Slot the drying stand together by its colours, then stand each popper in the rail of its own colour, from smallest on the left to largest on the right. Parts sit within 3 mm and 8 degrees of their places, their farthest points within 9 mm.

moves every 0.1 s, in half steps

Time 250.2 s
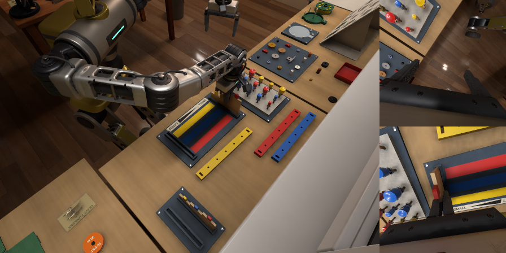C556 R535666392501600499430500428005e482601345 L531638465500600500406500535110e490591524

R502518498
R502516498
hold
hold
R502506500
R502502500498500500517
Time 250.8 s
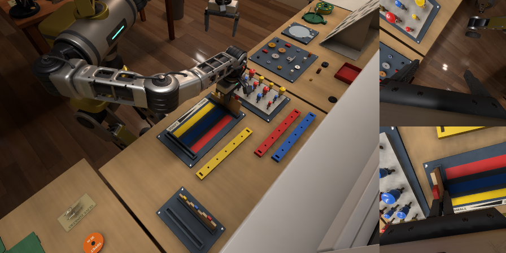C556 R535667392500600500430500428005e482602345 L531638465500600500406500535110e490591524

hold
R500502498500500498500
hold
hold
hold
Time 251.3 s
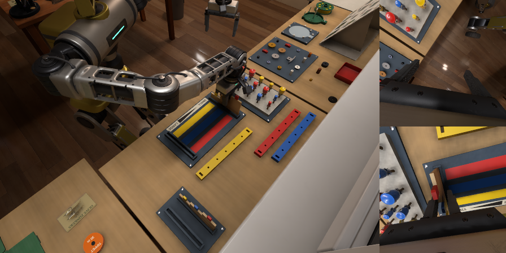C556 R535667392501600499430500428022e482602344 L531638465500600500406500535110e490591524

R500478500
R500454500
R500432500e500458498
R499420496
R492428471
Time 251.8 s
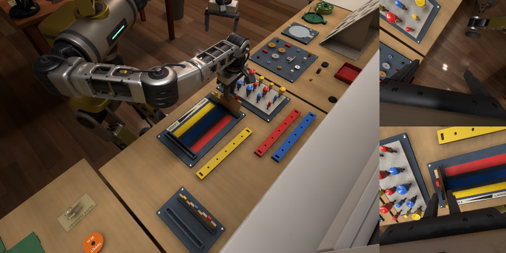C556 R535656392501600499430500428022e481594343 L531637465500600500406500535110e490591524

R481448441500500502504
R475468413
R472482402
R470492398e455492416
R469496396e450492421
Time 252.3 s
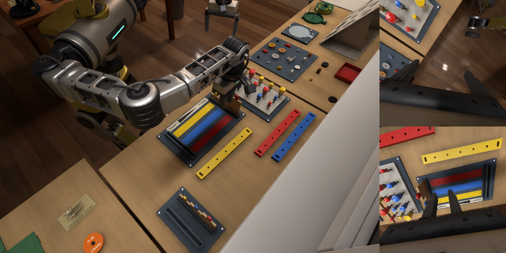C556 R529645369501600499430500428026e473589323 L531638465500600500406500535110e490591524

R469500396e445498424
R469502396e444500432
R469504396
R469504396
R469504396
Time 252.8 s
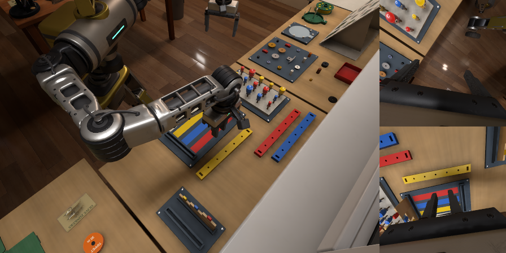C556 R520645340501600500430500428026e457590304 L531638465500600500406500535110e490591524

R470504398
R470506400
R470506400e448502468
R472506400e451500474
R472506402500500500500e454506477
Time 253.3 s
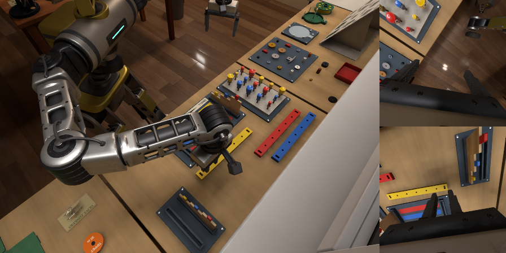C556 R512646311501600500430500428026e442592294 L531638465500600500406500535110e490591524

R471510404e457508481
R472510408e466508485
R475512415e475510489
R480518429e484504493
R487526458e493510495
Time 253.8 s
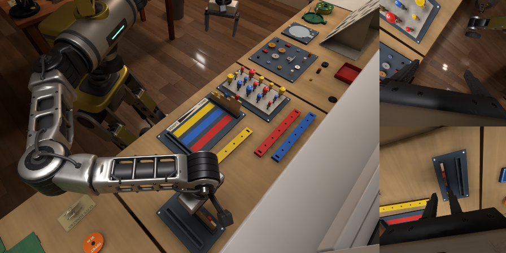C556 R505650287500600500430500428026e433594290 L531638465500600500406500535110e490591524

R495528487500500500500e500512498
R500522498e500506500
hold
hold
hold
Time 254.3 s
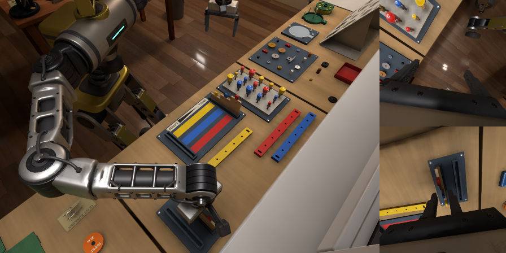C556 R505654285500600500430500428026e433595290 L531638465500600500406500535110e490591524

R500500502
hold
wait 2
R500514500
R500530500
R500540500
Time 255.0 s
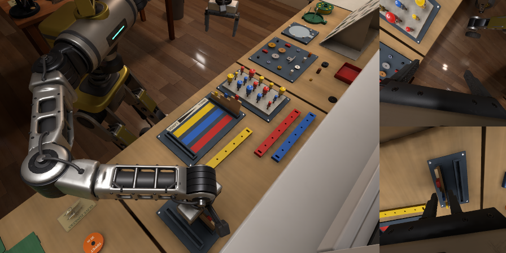C556 R505659286500600500430500428026e433597290 L531638465500600500406500535110e490591524

R500544500
R500540500
R500532500
R500518500
R500506500
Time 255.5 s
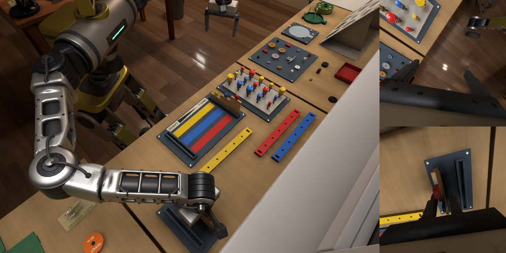C556 R505667286500600500430500428026e434600290 L531638465500600500406500535110e490591524

hold
R500500500500500500474
hold
hold
hold
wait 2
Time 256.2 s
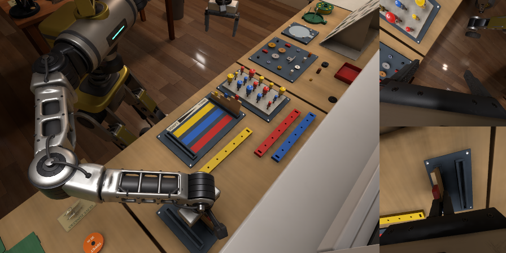C556 R505667286500600500430500428005e434600290 L531638465500600500406500535110e490591524

R500480500
R498460502
R497448507
R496448519
R488460550e487480497
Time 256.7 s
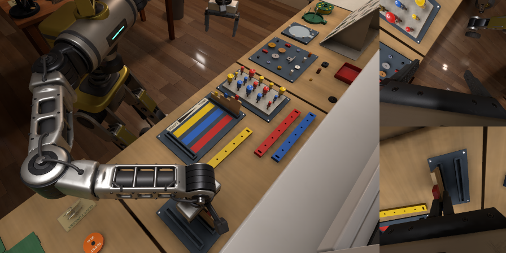C556 R504657288500600500430500428005e432597290 L531638465500600500406500535110e490591524

R481476582e483484496
R478488597498500498500e487490497
R477494601
R477498603
R477500603500500500500
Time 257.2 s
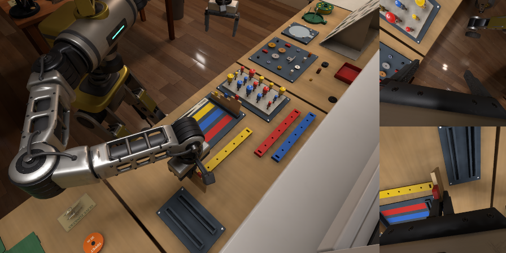C556 R499653310501600498430500428005e430594289 L531638465500600500406500535110e490591524

R477502603500500498500
R479504601
R480506596e536494513
R481510590500500500500
R484516569
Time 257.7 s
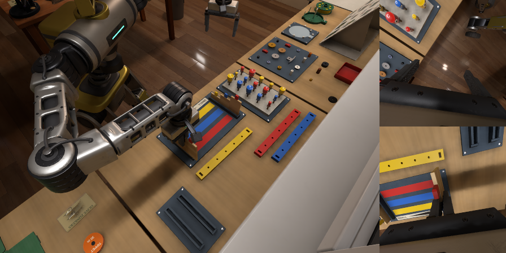C556 R492654340503600497430500428005e439594292 L531638465500600500406500535110e490591524

R489524543500500498500
R494530520
R499528506
R500516500
hold
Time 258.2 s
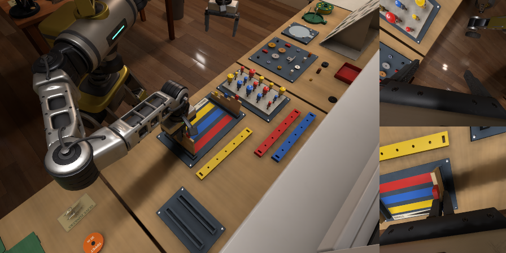C556 R491661346503600497430500428005e442597294 L531638465500600500406500535110e490591524

hold
R500500500
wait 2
R500502500
R500506500
R500510500
R500512500
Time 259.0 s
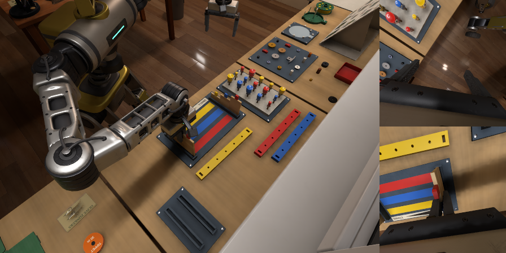C556 R491662346503600497430500428005e442597294 L531638465500600500406500535110e490591524

R498508500
R495506505
R493506506
R493508508
R495510505
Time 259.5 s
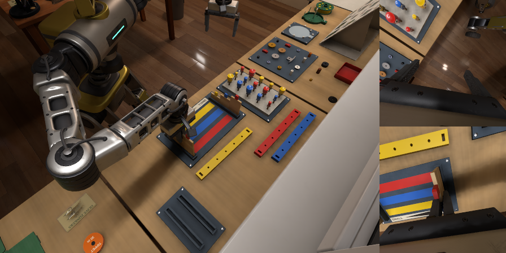C556 R490663347504600496430500428005e442598294 L531638465500600500406500535110e490591524

R497514503503500503500
R500516500505500505500
R500516500505500505500
R502516498503500503500
R502516498502500502500
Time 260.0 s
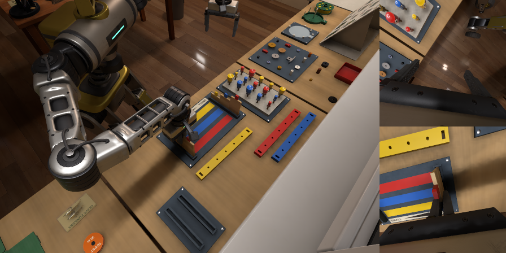C556 R491666346501600499430500428005e442599294 L531638465500600500406500535110e490591524

R500516500
R500516500500500502500
hold
hold
R500506498
R500502498500500500517
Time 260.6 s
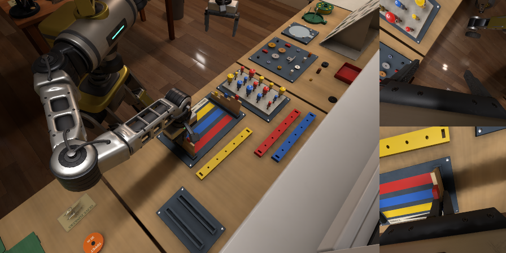C556 R491667346500600500430500428005e443600294 L531638465500600500406500535110e490591524

hold
R500500500
hold
hold
hold
R500478500
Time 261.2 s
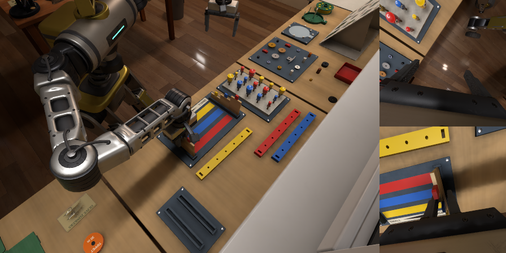C556 R491667346500600500430500428022e442600294 L531638465500600500406500535110e490591524

R500454500
R502428500e496460499
R504412499500498500500
R510422500500488500500
R520448498500476500524
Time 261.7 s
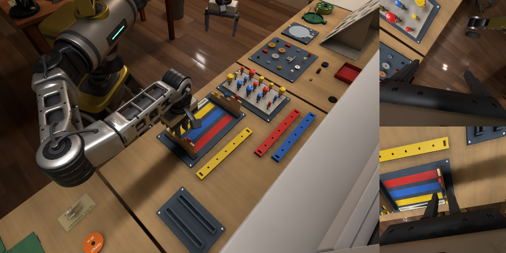C556 R492648346500600500433500426022e442591294 L531638465500600500406500535110e490591524

R530474496500468500500
R534492495500464500500
R536504494500462500500
R536508496500462500500
R536512496500462500500
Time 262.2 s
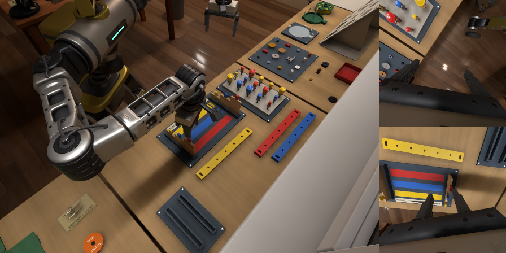C556 R501646345500600500462500408046e447591297 L531638465500600500406500535110e490591524

R534514495500462500500
R534516495500462500500
R536518496500462500500
R536520496500462500500e521506514
R534520495500462500500e519500514
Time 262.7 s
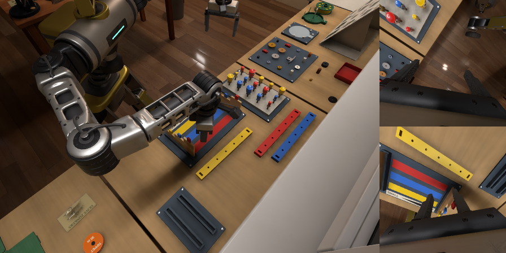C556 R511650344500600500498500400046e453594300 L531637465500600500406500535110e490591524

R534520495500462498500e519506514
R534520495500462498500
R534520497500462500500
R534522497500464500500
R534522495500464500500
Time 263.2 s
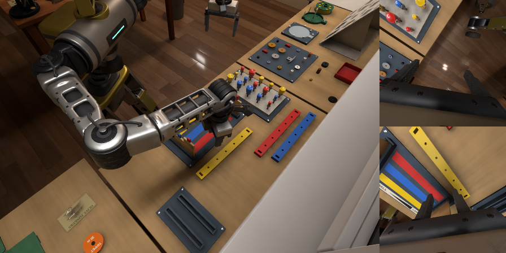C556 R520656343500600500533500406046e459596305 L531638465500600500406500535110e490591524

R532524495500464500500
R532524497500464498500
R532526497500466498500
R530532496500468500500
R525536494500470500500
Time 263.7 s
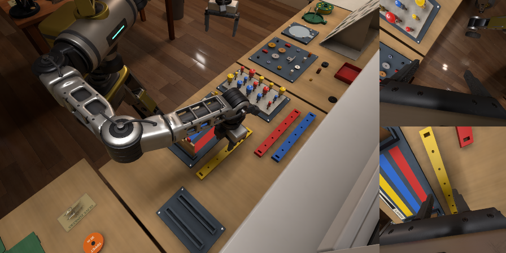C556 R529663342500600500562501422046e464601310 L531638465500600500406500535110e490591524

R516538497500482500500
R506538501500494498500
R500524500
R500508500e500496500
R500500500500500500500
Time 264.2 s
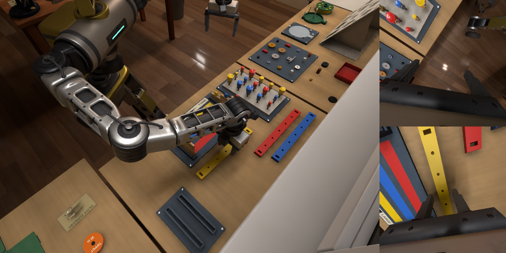C556 R531671341500600500569500427046e466604312 L531637465500600500406500535110e490591524

hold
hold
hold
R500516500
R500534500
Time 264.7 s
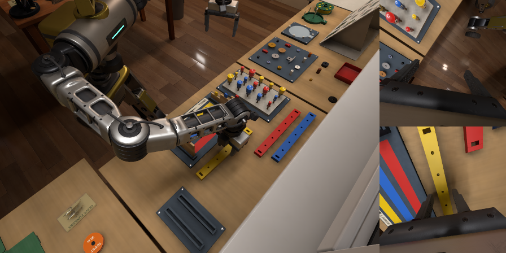C556 R531673341500600500569500427046e466604312 L531638465500600500406500535110e490591524

R500542500
R500536500
R500522502
hold
R500500500
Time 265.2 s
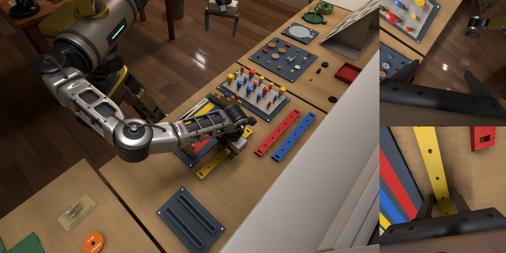C556 R531680341500600500569500427046e466608314 L531638465500600500406500535110e490591524

R500498498500500500471
hold
hold
R500500500
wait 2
R500480500
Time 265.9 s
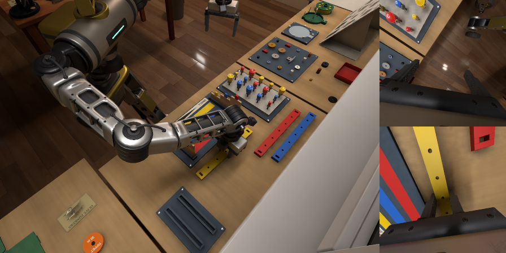C556 R531679341500600500569500427030e466608314 L531638465500600500406500535110e490591524

R500458500
R499430504
R494410510e494452489
R487400517e496446491
R479406527e494454493
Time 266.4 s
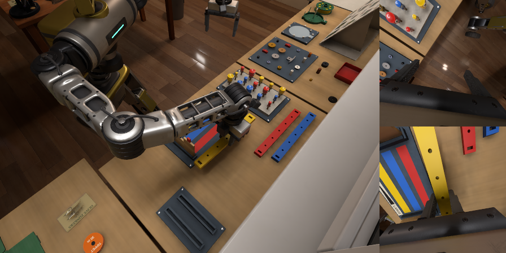C556 R529657344500600500569500427030e465598311 L531638465500600500406500535110e490590524

R467422546500498500500e495464495
R454438563e495470497
R444464573500498502500e498480500
R442488580500496502500e503488505
R442506582e511498512
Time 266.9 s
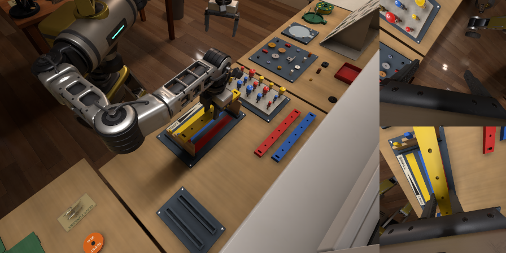C556 R515646363500600500570500429030e464591311 L531638465500600500406500535110e490591524

R442516580e514502515
R445530575500498500500
R453540566
R470546541502498502500
R486546519
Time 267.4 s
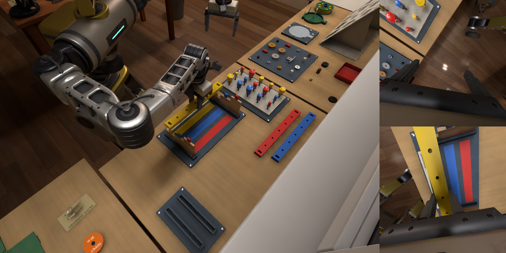C556 R503656379500600500571500430030e468595315 L531638465500600500406500535110e490591524

R495540505
R498530502
R500516500
hold
R500500500
R500500500
hold
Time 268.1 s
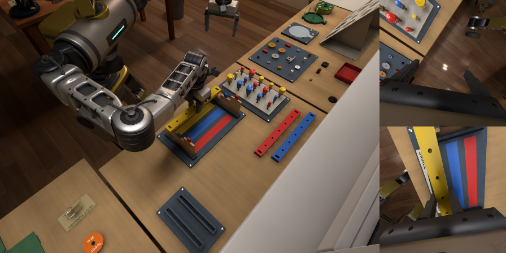C556 R503661379500600500571500430030e469598316 L531638465500600500406500535110e490591524

hold
R500500500
R500502500
R500504500
R500506500
R500506500
R500506500
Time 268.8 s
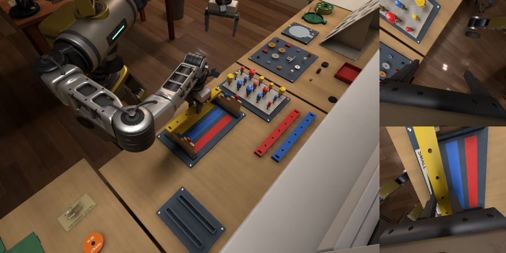C556 R503663379500600500571500430030e469599316 L531638465500600500406500535110e490591524

R500506500
hold
hold
hold
R500504500
R500508500
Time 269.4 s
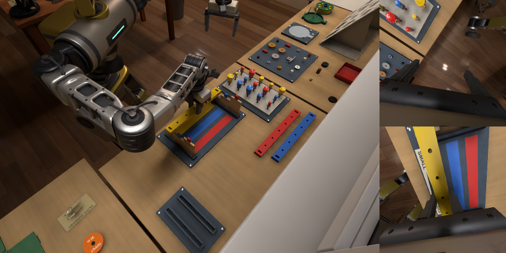C556 R503664379500600500571501430030e469600316 L531638465500600500406500535110e490591524

R500512500
R500514500500500498500
R500514500
R500514500
R500514500
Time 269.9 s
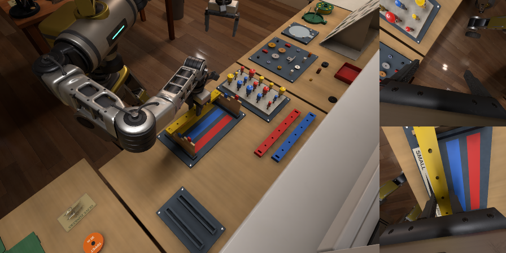C556 R503666380500600500571500430030e469601316 L531638465500600500406500535110e490591524

R500514498
R500514498
R500510500
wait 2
R497510497
R495510495
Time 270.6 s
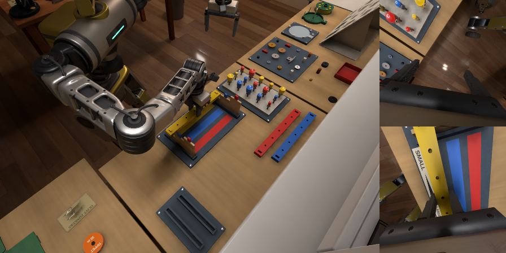C556 R502667379501600501571500430030e469602316 L531638465500600500406500535110e490591524

R494510493
R492510492
hold
hold
R492510492
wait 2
R490510490
hold
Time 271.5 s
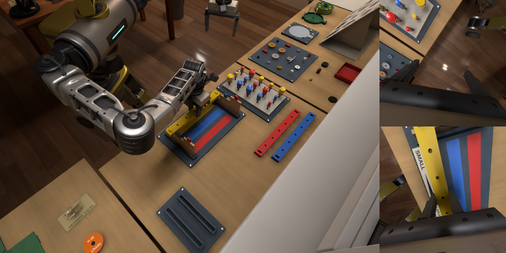C556 R502667379501600501572500430030e468602315 L531638465500600500406500535110e490591524

hold
R489510488
hold
hold
R487510486
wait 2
R487510486
R486510485
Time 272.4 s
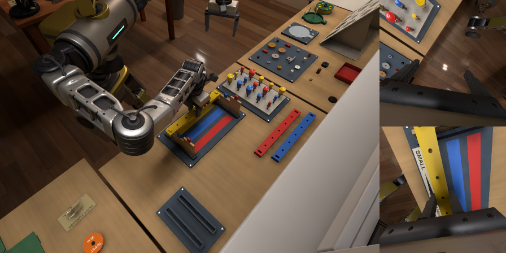C556 R502667379502600502572500430030e468602315 L531638465500600500406500535110e490591524

hold
hold
R492506492
R497502497497500505510e506494507
Re506492507
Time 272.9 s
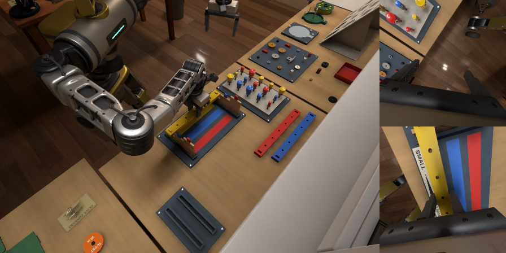C556 R502668379501600501571500430039e468602315 L531637465500600500406500535110e490591524

R499500496
hold
hold
hold
R500480500
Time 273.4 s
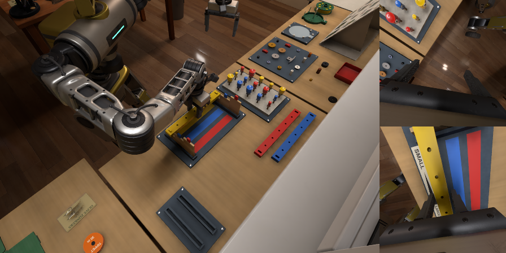C556 R502667379500600501572500430040e468601315 L531638465500600500406500535110e490591524

R500456500
R498426498
R496406493
R492398481
R483402469e473446477
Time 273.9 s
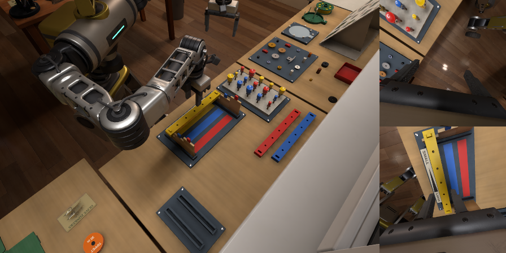C556 R501644376501600501572500430040e466591313 L531638465500600500406500535110e490591524

R473414451
R465432432
R457458417
R451478408
R451488404
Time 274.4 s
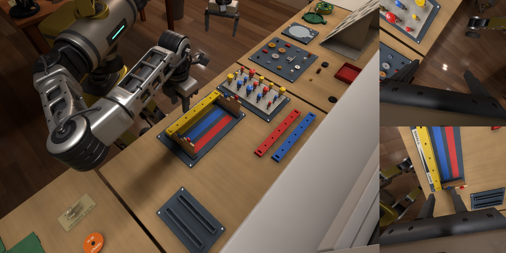C556 R490630354501600501572500430040e449585299 L531638465500600500406500535110e490591524

R451492404
R451494404498500502500e403510458
R451494404
R451492406
R452492410
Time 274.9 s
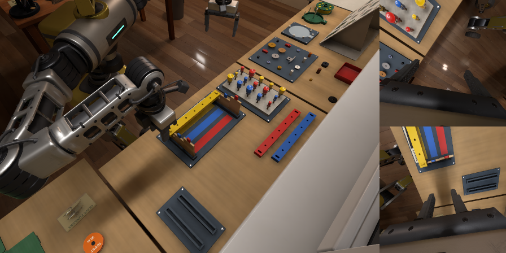C556 R476628328500600501572500430040e421589287 L531638465500600500406500535110e490591524

R462494428
R475496452
R489498476
hold
hold
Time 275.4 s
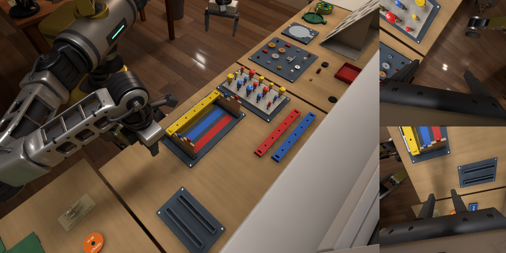C556 R471627319500600500572500430040e410592286 L531638465500600500406500535110e490591524

hold
hold
B500500499
B503500491
B509500477
R500502498 L502500498 B515499461
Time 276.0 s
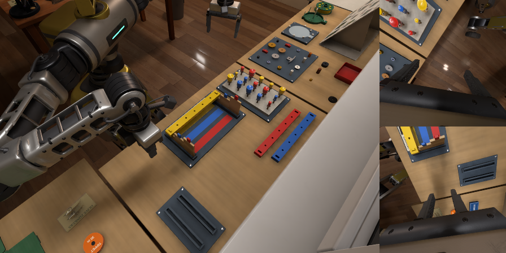C556 R470627317500600500569500428040e408592286 L534637461500600500407500538110e495591521

B521499447
L501500496 B525499438
B526499433
B526498433
R498500498 B524498437
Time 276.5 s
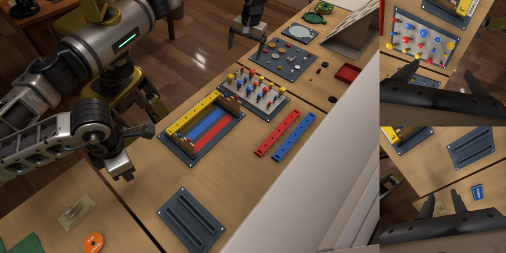C556 R457627301500600500551500414040e389592286 L553638426500600500419500558110e529590494

B521499446
B516499459
B510500474
R500500502 L499500504 B504500489
R503498503
